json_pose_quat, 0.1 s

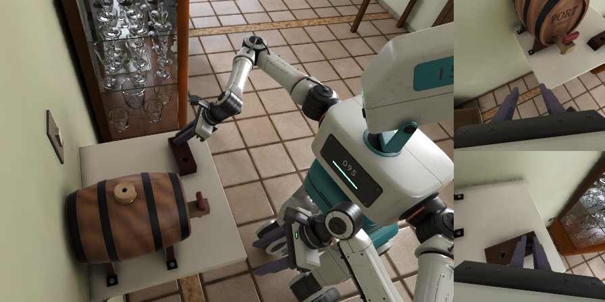R 447 -433 61, 47 -37 -80, -61 -79 0, 17. L 455 69 154, 43 -24 -87, -49 -87 0, 58. Base. Camera 747 251 964, -37 -49 -79, -87 49 10
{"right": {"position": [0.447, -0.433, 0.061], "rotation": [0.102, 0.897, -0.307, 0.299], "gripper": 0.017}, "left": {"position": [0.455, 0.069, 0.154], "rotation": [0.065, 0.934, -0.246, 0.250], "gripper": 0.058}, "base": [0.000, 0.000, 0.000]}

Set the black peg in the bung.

{"right": {"position": [0.447, -0.433, 0.065], "gripper": 0.000}}
